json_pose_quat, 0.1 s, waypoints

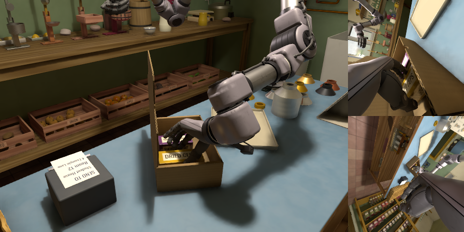R 515 -216 352, 92 33 -19, -38 78 -50, 10, tips 15 35 124, 21 59 126, 5 60 125, -12 60 122, -31 61 110. L 490 418 42, 51 -25 -82, 30 95 -11, 68, tips 15 -5 125, 24 -88 125, 5 -88 126, -15 -89 122, -36 -87 110. Base. Camera 760 945 471, -38 -80 -46, -90 43 0
{"right": {"position": [0.515, -0.216, 0.352], "rotation": [0.632, -0.326, 0.701, -0.060], "gripper": 0.010, "thumb": [0.015, 0.035, 0.124], "index": [0.021, 0.059, 0.126], "middle": [0.005, 0.060, 0.125], "ring": [-0.012, 0.060, 0.122], "little": [-0.031, 0.061, 0.110]}, "left": {"position": [0.490, 0.418, 0.042], "rotation": [0.283, 0.128, 0.946, -0.094], "gripper": 0.068, "thumb": [0.015, -0.005, 0.125], "index": [0.024, -0.088, 0.125], "middle": [0.005, -0.088, 0.126], "ring": [-0.015, -0.089, 0.122], "little": [-0.036, -0.087, 0.110]}, "base": [0.000, 0.000, 0.000]}

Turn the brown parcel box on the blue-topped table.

{"right": {"rotation": [0.630, -0.323, 0.703, -0.060], "index": [0.022, 0.059, 0.126], "middle": [0.005, 0.059, 0.126]}, "left": {"position": [0.484, 0.408, 0.104], "middle": [0.005, -0.089, 0.126], "ring": [-0.015, -0.090, 0.122], "little": [-0.036, -0.089, 0.110]}}
